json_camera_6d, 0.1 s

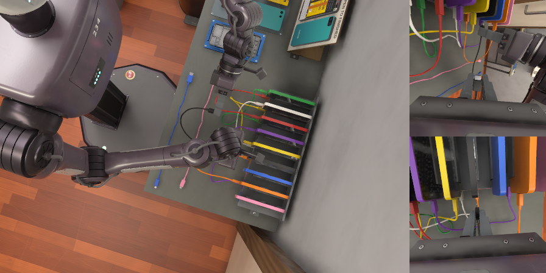R 95 51 1232, 21 16 96, -30 95 -10, 7. L 40 -78 1188, -24 83 49, -18 46 -87, 16. Base. Camera 1334, 0 -10 -99
{"right": {"position": [0.095, 0.051, 1.232], "rotation": [0.931, 0.266, -0.249, -0.297, 0.950, -0.096], "gripper": 0.007}, "left": {"position": [0.040, -0.078, 1.188], "rotation": [0.953, 0.301, -0.037, -0.180, 0.462, -0.868], "gripper": 0.016}, "base": [0.000, 0.000, 0.000]}

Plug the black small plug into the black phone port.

{"right": {"position": [0.098, 0.051, 1.232], "rotation": [0.934, 0.267, -0.240, -0.297, 0.950, -0.100], "gripper": 0.000}, "left": {"position": [0.040, -0.078, 1.188], "rotation": [0.953, 0.301, -0.037, -0.180, 0.463, -0.868], "gripper": 0.000}, "base": [0.000, 0.000, 0.000]}
